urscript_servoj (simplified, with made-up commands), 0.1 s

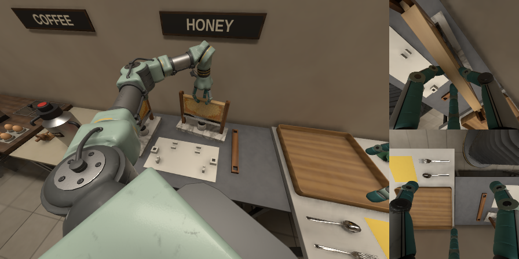R joints 114 43 -91 106 -111 123 113, 451 -204 398, 0 0 -100, 0 100 0, 142, tips 0 -82 147, 71 41 147, -71 41 147. L joints 89 53 -82 77 -134 113 5, 579 424 258, 10 4 -99, 94 33 11, 34, tips 0 18 149, 22 -16 148, -25 -15 147. Torso joints 421. Base. Head 41 47. Camera 88 55 675, 51 45 -73, 66 -75 0
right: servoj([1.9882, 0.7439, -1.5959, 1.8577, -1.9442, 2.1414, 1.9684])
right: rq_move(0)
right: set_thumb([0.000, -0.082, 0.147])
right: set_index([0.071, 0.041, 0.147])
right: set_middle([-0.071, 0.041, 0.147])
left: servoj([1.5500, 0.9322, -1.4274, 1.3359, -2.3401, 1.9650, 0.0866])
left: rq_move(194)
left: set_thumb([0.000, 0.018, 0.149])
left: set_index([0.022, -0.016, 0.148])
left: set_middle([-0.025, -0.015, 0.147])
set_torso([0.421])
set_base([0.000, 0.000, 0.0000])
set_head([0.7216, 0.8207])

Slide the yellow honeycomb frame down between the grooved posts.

right: servoj([1.9882, 0.7450, -1.5956, 1.8592, -1.9441, 2.1412, 1.9689])
left: servoj([1.5362, 0.9320, -1.4241, 1.3356, -2.3390, 1.9528, 0.0936])
left: rq_move(221)
left: set_thumb([0.000, -0.006, 0.137])
left: set_index([0.015, 0.002, 0.142])
left: set_middle([-0.017, 0.001, 0.142])
set_base([0.000, 0.000, -0.0003])
